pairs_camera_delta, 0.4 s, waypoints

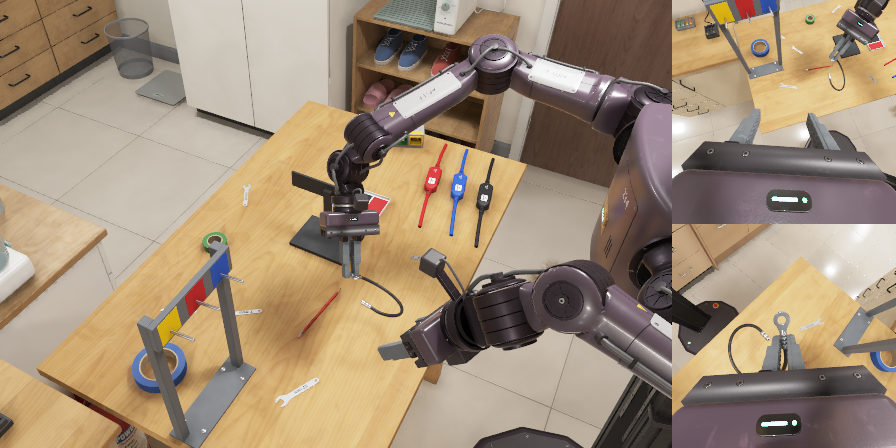R 29 95 1263, 2 100 9, -94 5 -33, 9. L 98 158 878, -45 29 84, 74 -40 54, 66. Base. Camera 1170, 0 -72 -69

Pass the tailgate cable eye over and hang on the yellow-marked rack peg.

R: position x=-9 y=-1 z=-61 rotation rx=-16.3 ry=-4.6 rz=-2.8 grip=-9 | L: position x=-18 y=-26 z=+55 rotation rx=+5.1 ry=+0.1 rz=+16.7 grip=-16 | base forward=+0 left=+0 turn_left=+0.0
